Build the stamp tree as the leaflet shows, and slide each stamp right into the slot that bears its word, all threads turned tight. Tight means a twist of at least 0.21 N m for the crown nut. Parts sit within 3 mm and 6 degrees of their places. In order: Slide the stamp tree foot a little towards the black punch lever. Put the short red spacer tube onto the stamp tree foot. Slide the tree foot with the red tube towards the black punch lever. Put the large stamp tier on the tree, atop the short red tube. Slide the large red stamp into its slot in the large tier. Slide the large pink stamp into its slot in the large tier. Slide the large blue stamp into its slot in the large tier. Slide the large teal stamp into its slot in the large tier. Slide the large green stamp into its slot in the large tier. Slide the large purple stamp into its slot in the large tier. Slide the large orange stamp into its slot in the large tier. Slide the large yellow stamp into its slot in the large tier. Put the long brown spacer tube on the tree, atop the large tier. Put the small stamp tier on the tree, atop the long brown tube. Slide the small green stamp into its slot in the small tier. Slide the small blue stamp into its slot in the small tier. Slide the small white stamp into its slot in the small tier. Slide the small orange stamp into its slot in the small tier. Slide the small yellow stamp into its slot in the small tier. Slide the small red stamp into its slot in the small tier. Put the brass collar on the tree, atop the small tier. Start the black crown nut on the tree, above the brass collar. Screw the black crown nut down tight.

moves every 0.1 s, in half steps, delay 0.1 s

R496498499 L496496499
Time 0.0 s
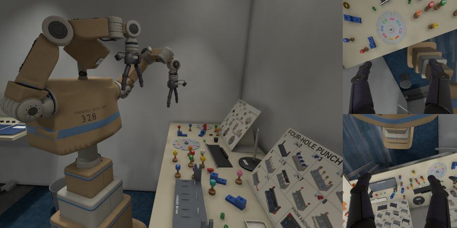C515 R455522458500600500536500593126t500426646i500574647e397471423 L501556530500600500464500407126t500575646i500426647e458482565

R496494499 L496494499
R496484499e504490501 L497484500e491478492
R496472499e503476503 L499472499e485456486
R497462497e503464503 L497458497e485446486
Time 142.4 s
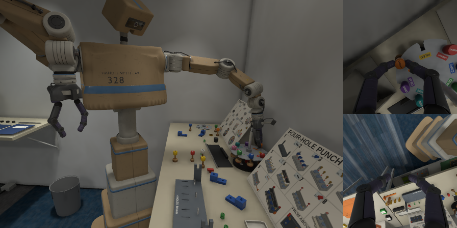C515 R420550387500600500548500588040t500471646i500528647e370457394 L622603482517598488445500417018t500518645i500483646e575501520

L484500494
L493498499
hold
hold
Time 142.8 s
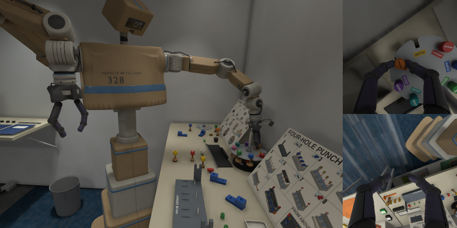C515 R420550387500600500548500588040t500471646i500528647e370457394 L619603480518598489445500416018t500518645i500483646e575501520

Lt500491497i500514495
Lt500497499i500505499
Lt500501500i500499500
Lt500503500i500497500
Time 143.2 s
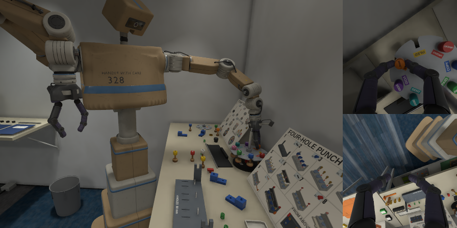C515 R420550387500600500548500588040t500471646i500528647e370457394 L619603480517598489445500417019t500518645i500482646e575501520

Lt500505500i500496499
Lt500509500i500492499
Lt500507501i500493500
hold
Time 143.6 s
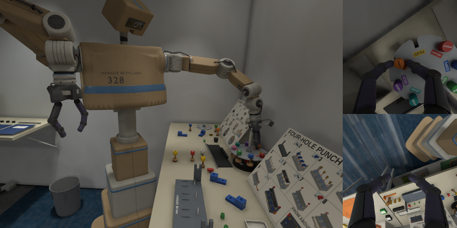C515 R420550387500600500548500588040t500471646i500528647e370457394 L619603480517598488445500417033t500525645i500476646e575501520

hold
hold
L499490501
L499472501
L497446500
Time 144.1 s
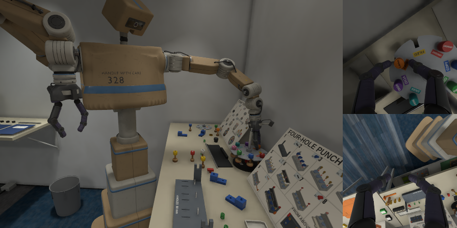C515 R420550387500600500548500588040t500471646i500528647e370457394 L619603480517598488445500417039t500528646i500473646e575501520

L496414502
L494390503
L486378503501502501500
L471380508503502503500
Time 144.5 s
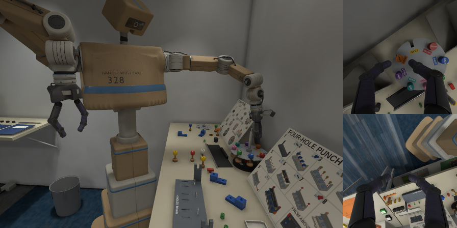C515 R420550387500600500548500588040t500471646i500528647e370457394 L619587480518598488445500417039t500528646i500473646e575495527

L436412517505504507500
L403450525507506510500
L387492532509508511500
L381518535510508512500
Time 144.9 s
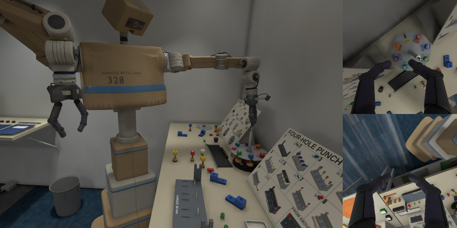C515 R420550387500600500548500588040t500471646i500528647e370457394 L604569484514599490442500419039t500528646i500473646e572492539

L378534532509508514500
L379538528509508514500
L376538522508508512500
L376538514508508512500
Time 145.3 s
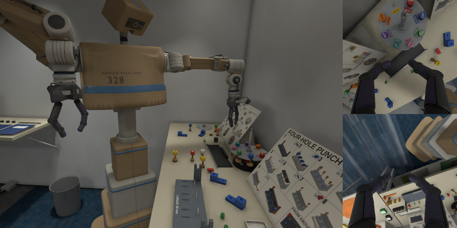C515 R420550387500600500548500588040t500471646i500528647e370457394 L579577490506600496437500422039t500528646i500473646e571495543

L373540505510508512500
Re503500500 L374540498510508512500e518490430
L378538488508508512500e519490406
L379536481508506512500
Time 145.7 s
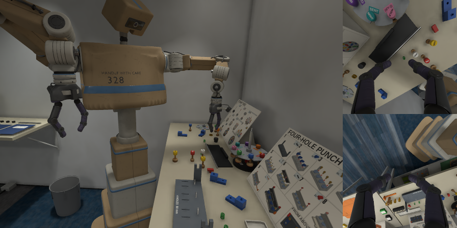C515 R420550387500600500548500588040t500471646i500528647e370457394 L554585490499600502432501426039t500528646i500473646e574494530

L376538476509506511500
L378538470509508511500
L381536464508508512500
L381536464508508512500e452540358
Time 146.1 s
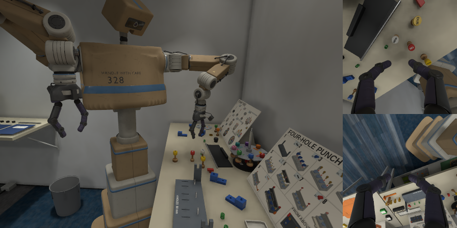C515 R420550387500600499548500588040t500471646i500528647e370456394 L532593486494599508429501430039t500528646i500473646e574496506

L390536466507506510500
L407536471506506508500
L434530480505504507500
L466518490
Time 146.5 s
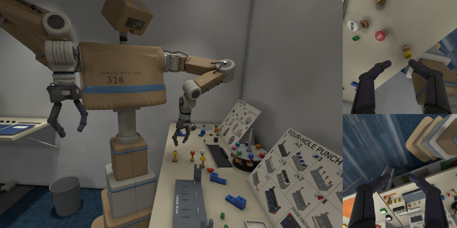C515 R420550387500600499548500588040t500471646i500528647e370456394 L510601478488598515425501433039t500528646i500473646e563505480

L486510498
L494504500
hold
L499498501
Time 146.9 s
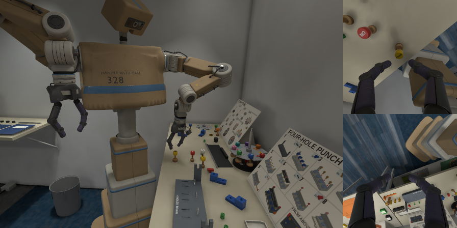C515 R420550387500600499548500588040t500471646i500528647e370456394 L505604477486598516425500434039t500528646i500473646e560509476

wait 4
L501500501
hold
hold
L500498503
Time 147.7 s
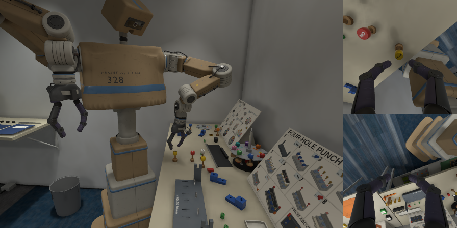C515 R420550387500600500548500588040t500471646i500528647e370456394 L505604477486598515425500434039t500528646i500473646e560509476

hold
L500500503
L500516503
L500534503
L500538503
L501530501500500500500
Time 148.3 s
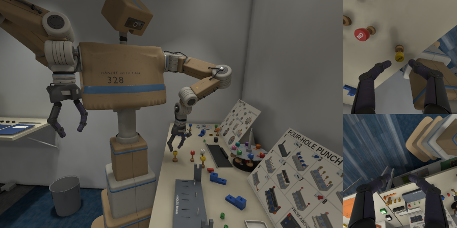C515 R420550387500600500548500588040t500471646i500528647e370456394 L506609477486598516425500434039t500528646i500473646e559513477

L501518501
L500508503
hold
hold
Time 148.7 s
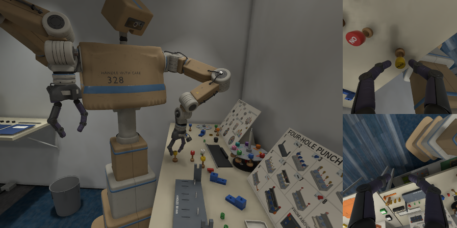C515 R420550387500600500548500588040t500471646i500528647e370456394 L506613477486598516425500434039t500528646i500473646e559515478

hold
L499498501t500494500i500505500
hold
Lt500494500
Lt500494500i500505500
